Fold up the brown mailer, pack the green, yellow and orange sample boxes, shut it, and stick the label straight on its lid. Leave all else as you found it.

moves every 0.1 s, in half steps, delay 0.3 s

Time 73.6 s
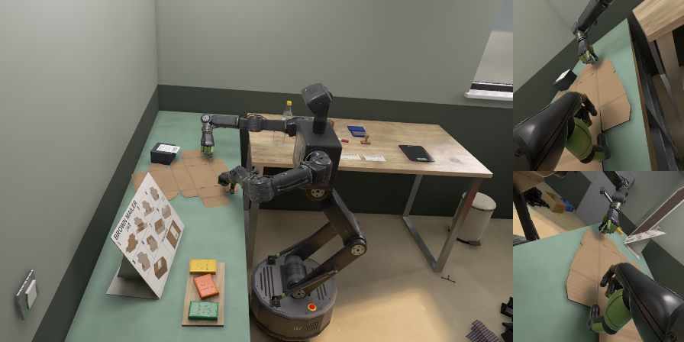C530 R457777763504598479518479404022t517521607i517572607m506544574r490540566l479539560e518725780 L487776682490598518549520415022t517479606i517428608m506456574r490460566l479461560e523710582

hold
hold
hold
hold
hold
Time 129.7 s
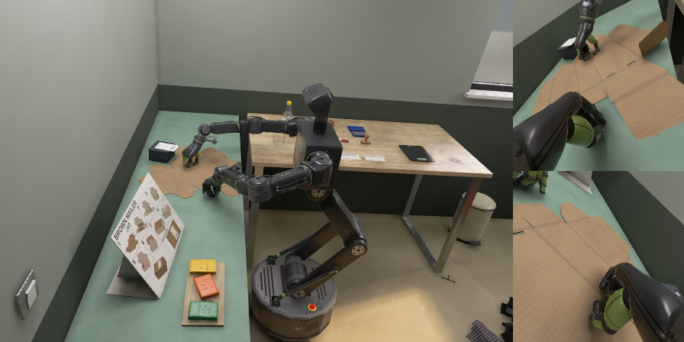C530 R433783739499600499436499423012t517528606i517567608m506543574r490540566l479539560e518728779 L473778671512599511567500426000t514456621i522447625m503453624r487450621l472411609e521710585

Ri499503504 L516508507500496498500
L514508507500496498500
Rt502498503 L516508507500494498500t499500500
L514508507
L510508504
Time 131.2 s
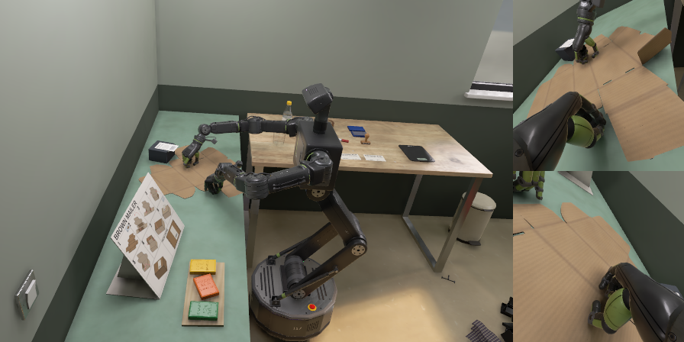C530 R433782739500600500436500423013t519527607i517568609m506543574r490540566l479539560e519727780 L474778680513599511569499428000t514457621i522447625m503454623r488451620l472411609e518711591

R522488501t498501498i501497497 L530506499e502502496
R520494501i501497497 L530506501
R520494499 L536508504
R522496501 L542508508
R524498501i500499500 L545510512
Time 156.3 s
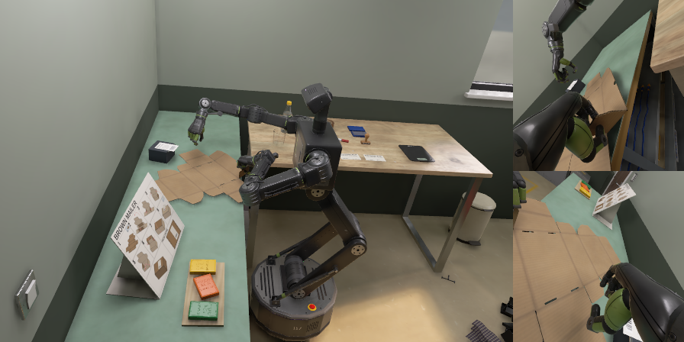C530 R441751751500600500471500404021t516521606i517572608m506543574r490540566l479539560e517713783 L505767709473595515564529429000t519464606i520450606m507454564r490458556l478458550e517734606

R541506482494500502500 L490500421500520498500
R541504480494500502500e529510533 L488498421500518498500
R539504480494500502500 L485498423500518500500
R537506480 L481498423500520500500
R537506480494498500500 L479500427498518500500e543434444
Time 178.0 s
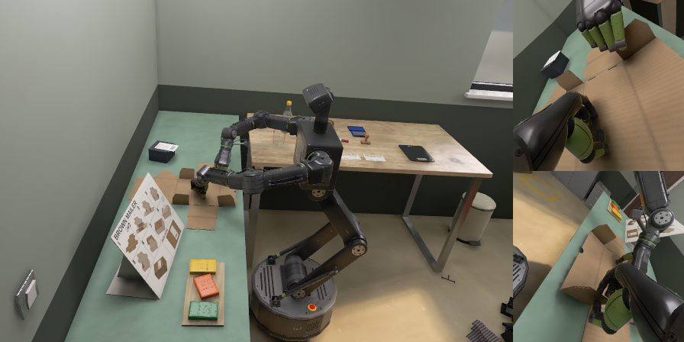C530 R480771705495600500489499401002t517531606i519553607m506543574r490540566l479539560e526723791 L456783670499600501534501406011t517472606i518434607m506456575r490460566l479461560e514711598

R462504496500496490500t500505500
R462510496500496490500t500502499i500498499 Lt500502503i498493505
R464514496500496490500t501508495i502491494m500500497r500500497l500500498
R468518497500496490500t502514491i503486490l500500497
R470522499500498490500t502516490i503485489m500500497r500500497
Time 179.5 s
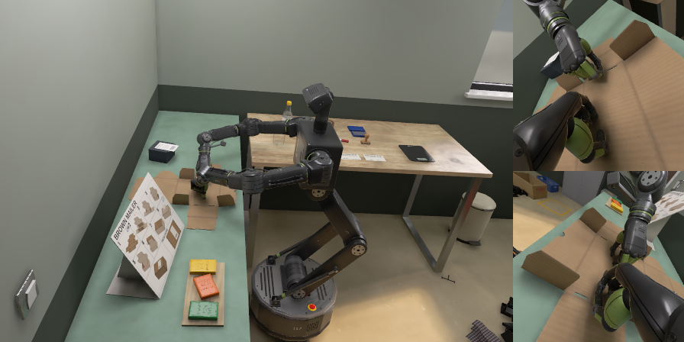C530 R461779704517599501496502400000t518539606i521550607m507543566r490540558l479540553e512726768 L456783670499600501534501406011t517472606i518435607m506456575r490460566l479461560e514711598

R498502502m500500503l500500502
Rr500500502
Rl501499501
Rm500500501 Li497490505
Lt499503503
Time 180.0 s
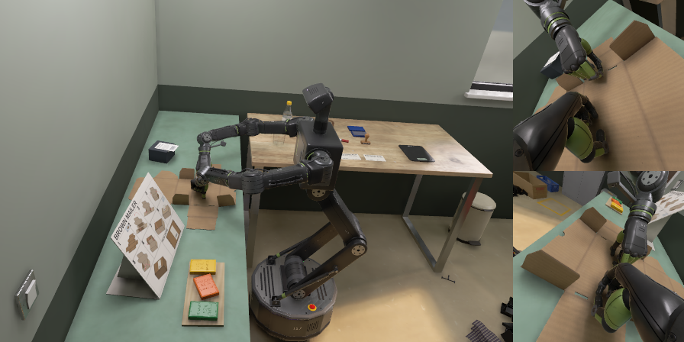C530 R461779704516599501496502400000t517538605i520551607m507544567r490541560l478541554e512727768 L456782670499600501534501406011t517472607i517434608m506456575r490460566l479461560e514711598

R498504500i500499499 Li497489505
R498510498498500498500t500502499
R498510498t500502500
R498504500500500498500
Ri500498500 Lt499504503
R498500502
Li497488505
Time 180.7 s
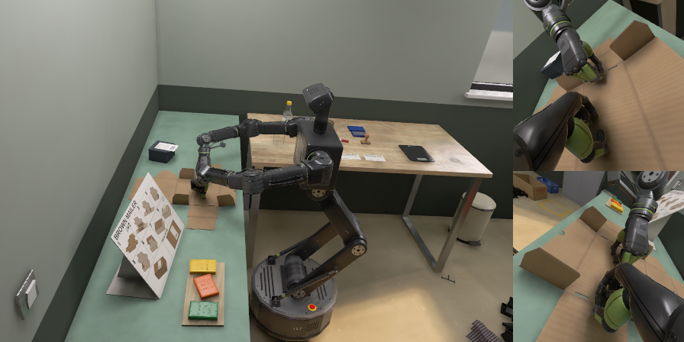C530 R461781703517598500496501400000t517539606i520551607m507544568r490541560l479540554e512727767 L456782670499600501534501406011t517472607i517434608m506456575r490460566l479461560e514711598

R498502500i500498499
R496508500500500498500
R496510500
R498504500500500498500t501502499
Li497488505
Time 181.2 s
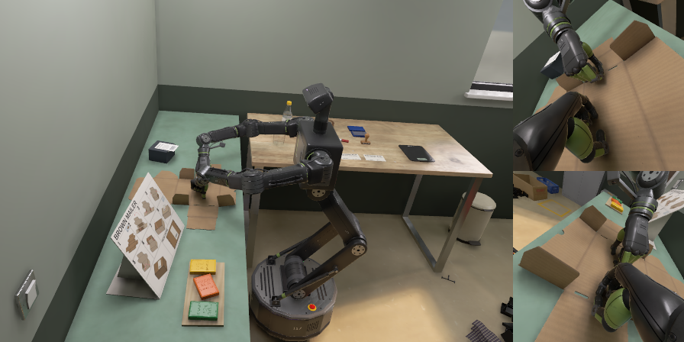C530 R461782703518598501496501400000t517539606i519550608m507544568r490541560l479540554e512728766 L456782670499600501534501406012t517472606i517434608m506456575r490460566l479461560e514711598

hold
hold
L504508498t499506503i497486505
L504486498
L506458500498494498500e500462494
L510434502496486498500t501499498i499495501e504438492
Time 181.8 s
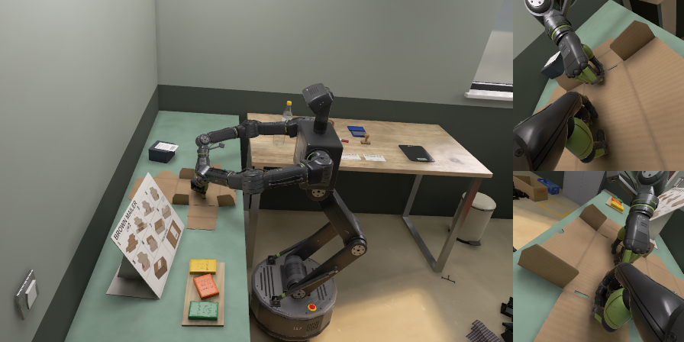C530 R460782703519598501496502400000t517539606i519550608m507544568r490541560l479540554e512728766 L456782670499600501534501406014t517473608i517432608m506456575r490460566l479461560e514711598

Rt500507497i501494496l500500501 L516432503494476498500t501497498i502508497e508428492
Rt501512494i502490493m500500499l500501500 L520450501494468498500t501496498i502511496e506430502
Rt502516491i503486490m500500497r500501498l500501498 L520460501494464496500i502510496
Rt503516489i504485489 L516460501494462496500
Rt503516489i503485489m500500497r500501497 L516462501494462496500i500502499
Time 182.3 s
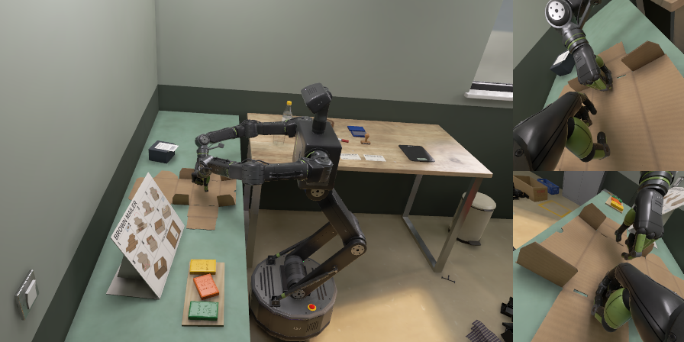C530 R460782704519598501496502400000t517540606i519550607m507544568r490541560l478540555e512728767 L458769670502600497549497413018t517475607i516427610m506456575r490460566l479461560e516695597

Rm500501498r500501498l500501498 L518464501494462496500
Rt503514490i503487490m500500497r500501498l500501498 L524472501494462494500t500500499e507462514
Rt502509494i502492494m500500497r500501498l500501498 L530480503494462494500e504484506
Rt501504497i501496497m500501497r500501498l500501498 L532490501496462494500e504484510
Rt500499499i500501500m500501498r500501498 L534494504496462494500e505474518
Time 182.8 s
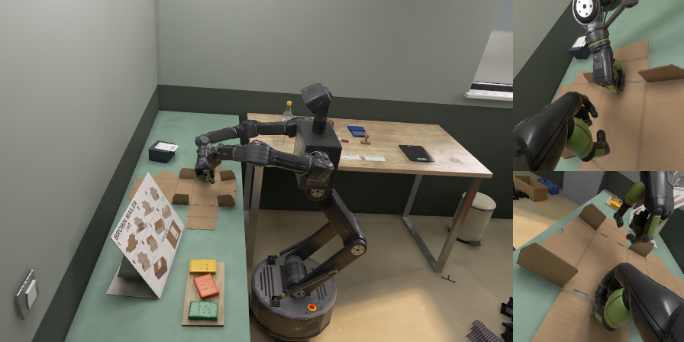C530 R460782704519598501496501400000t517540606i520550607m507545564r490543557l478542551e512728766 L463760671508599493576490435014t518473607i517432608m506456575r490460566l479461560e519678601

Rm500500501r499500500l501500501 L538496504496462492500e503478518
Ri500501500m500499504r500499503l501499503 L538496504496462492500e500492510
Rm500499505r500498504l501498504 L536496504496462494500e497496512
Rt501507496i501494496m500499505r500498504 L534500504498466494500
Rt502513492i502488491m500500502r500499501 L522520501498480496500
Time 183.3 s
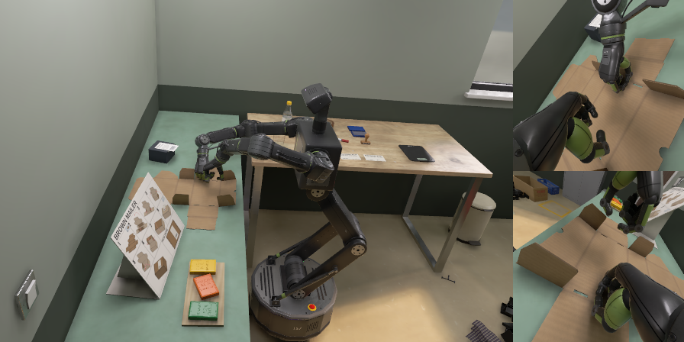C530 R460782704519598501496501400000t517538605i520551607m507545562r490543556l478542551e512728766 L473758671517598494593482467014t518473606i517432608m506456575r490460566l479461560e520673604

Rt503515490i503486489m500500499r500500499l500500499 L508542500
Rt502511494i502491494m500500497r500501497l500501498 L502550498500498500500
Rt501506497i501495497m500500497 L502544500
R502498498t501501499i501499500m500500497r500501498l500501498 L504526500
Rt500498500i500501501m500501498r500501498
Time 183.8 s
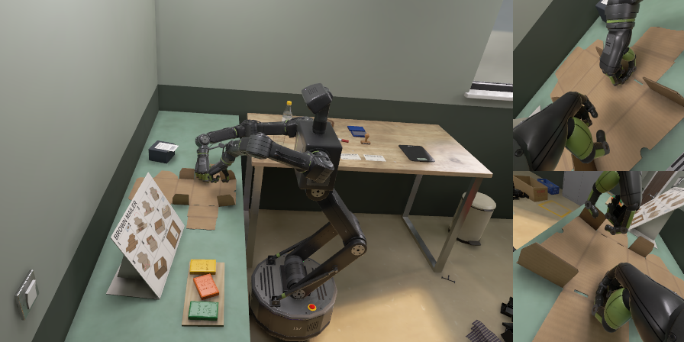C530 R460782704519598501496501400000t517540605i520550606m507544565r490542558l478541553e512728766 L477766672520598496596479483014t518473606i517432608m506456575r490460566l479461560e518676607

Rm500501501r500500501l501500500 L502498498
Rt500499500m500500503r500499502l501499502
Rt501503498i501498498m500499505r500499504l501499503
Rt502510495i502492494
Rt503516491i503487490m500500501r499500500l500500501
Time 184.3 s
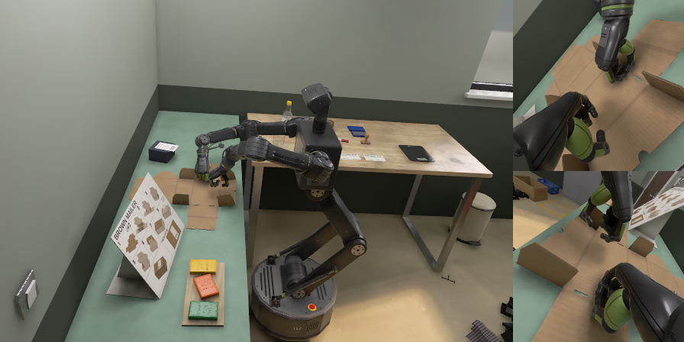C530 R460782703519598501496501400000t517538605i520551607m507545564r490542557l478541551e512728766 L477769672520598496596480483014t518473606i517432608m506456575r490460566l479461560e517678607

Rt502513493i502489492m500500497r500501497l500501498 L502498498
Rt501508495i502493496r500501497
Rt501503498i501497499m500500497
Rt500498500i500502501m500500497r500501498l500501498
Rm500501499r500500499l500500499
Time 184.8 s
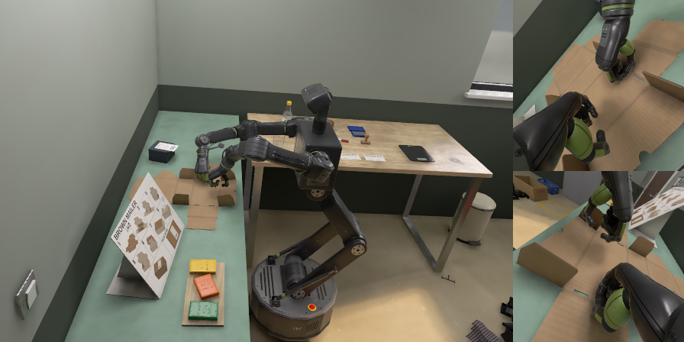C530 R460782703519598501496501400000t517540604i520550606m507544564r490543557l478542552e512728766 L477769672520598496596479483014t518473606i517432608m506456575r490460566l479461560e517678607

Ri500502501m500500502r500499501l501499501 Lt500496500i501505500
Rt501502499i501498499m500500504r500499503l501498503
Rt502510495i502491494r500499503 Lt500496500i501505500
Rt503516491i503486490m500500501r500500501l500500501 Li500505500
Rt502513493i503488492m500501498r499501498l500501499 Lt500498500i500505500
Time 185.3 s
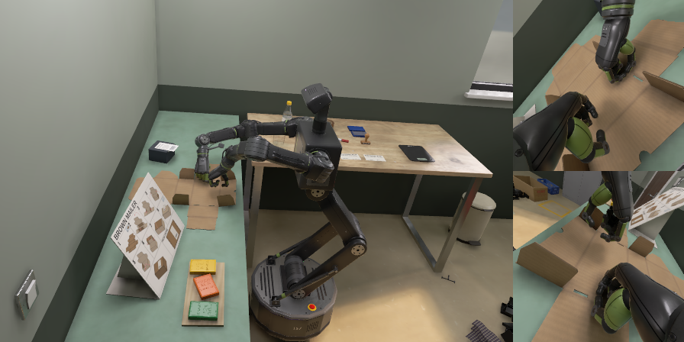C530 R460782703519598501496501400000t517538604i520552607m507544565r490542557l479541552e512728766 L477769672520598496596479483010t518471606i518435608m506456575r490460566l479461560e517678607

Rt501509496i502492495m500500497l500501498 Lt500502500i501505500
Rt501504498i501496498m500500497r500501497 Lt500504500i501505500
Rt500499500i501500500m500500497l500501498 Li501505500
Rm500501500r500500499l500501500 Li500505500
Rm500500503r500499502l501500502 Li500505499
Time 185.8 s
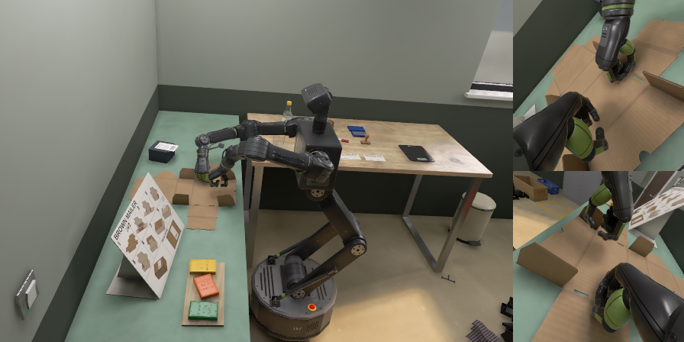C530 R460782704519598501496501400000t517539605i519551607m507544563r490543557l478541551e512728766 L477769672520598496596479483006t518470606i519442608m506456575r490460566l479461560e517678607

Rm500499504r500499503l501499503 Lt500497499i500502498m500500499r500500499
Rt501507497i501494496m500499504r500499504l501498503 Lt500491497i501506496m500500497r500500497l500499498
Rt502513493i502488492r500500502l500499501 Lt500495500i500502500m500499500r499500500l500499500
Rt503516491i502487490m500501499r500500499l500500499 Lt500496501m500500501r500500501
Rt502510494i499492494m500500497r500501497l500501498 Lt500497502l500500501
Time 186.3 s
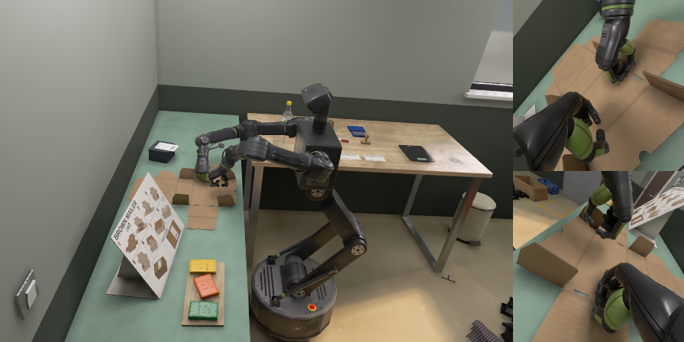C530 R460782704519598501496501400000t517539604i521550606m507544566r490542559l479541553e512728766 L477769672520598496596479482002t518469605i519448606m506457573r490460565l479461559e517678607

Rt502505497i501495497l500501498 Lt500496501
Rt502500500i501500500m500500497r500501498l500501498 Lt500495500
Rt501498501i500502501r500501498 Lt500495500
Rm500501501r499500500l501500500 Lt500495500
Rm500500503r500499502l501499502 Lt500495500
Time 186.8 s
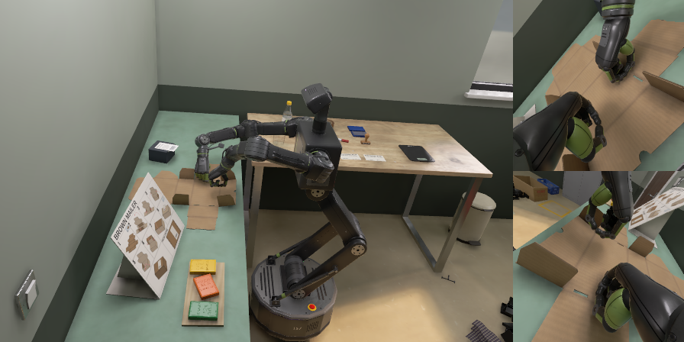C530 R460782703519598501496501400000t517540604i521550606m507544564r490543557l478542551e512728766 L477769672520598496596479482000t518463607i519449608m506457574r490460566l478461559e517678607

Rt501502499i501497498m500499504r500499504l501499503 Lt500498498i500503498m500500499r500500498l501500499
Rt502509495i502491494r500499503 Lm500500497r500500497l501500498
Rt503515490i503486489m499500500r500500501l500500501 L502500500t501498498l501500497
Rt502513492i502489492m500501497r500501497l500501498 L502504500m500500497r500500497
Rt501508495i502494495m500500497r500501497 L502508498i500502499m500500497r500500497l500500498e494518496
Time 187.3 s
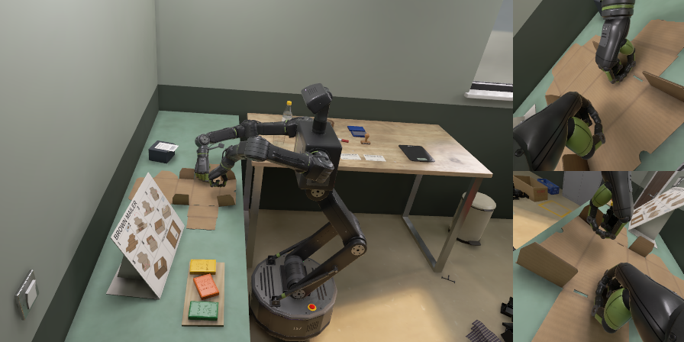C530 R460782703519598501496501400000t517539604i520550606m507544566r490542559l479541553e512728766 L477769672520598496596479482000t517460607i519449607m506457573r490460565l479461558e517678607

Rt501503498i501498499m500500497 L502510498m500500497l500499498e494522492
Rt500498500i500502501m500500497r500501498l500501498 L498508498r499499498e494520496
Rm500501500r500500499l500500499 L494504500t500498498
Ri500502501m500500503r500499501l500499501 L494500500
Rt501502499i501498499m500500505r500499503l501498503 L498500500
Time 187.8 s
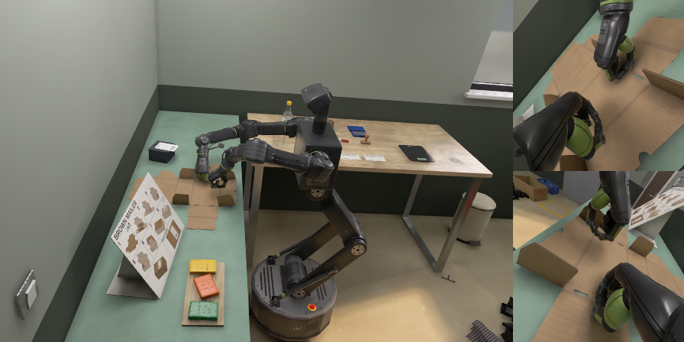C530 R460782704519598501496501400000t517539604i520550606m507544563r490543557l478542551e512728766 L477771672520598496596479483000t518460607i519449607m507456569r491460561l479460555e516680606

Rt502510495i502491494l501499503 Lt500498499
Rt503516491i503486490m500500501l501500501
Rt502513493i502489492m500500497r499501498l500501498
R502486500t502511494i503491493m500500498r500500498l500500499 L498498498500508500500t500499499i500500499
R502464500t501501498i501502498m500500502r500499502l500500502 L492500498502524504500t500505500i499493500m500500502r500500502l500500502
